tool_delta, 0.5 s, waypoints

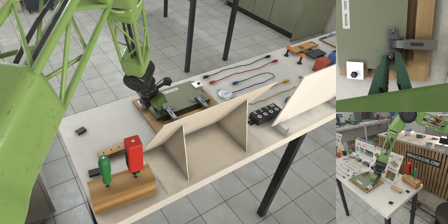R -7 743 850, 29 91 29, 72 -1 -70, 15. Base. Camera 776, 2 66 75, 100 -3 0

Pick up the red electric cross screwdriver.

R505500488500500499499 B500500500
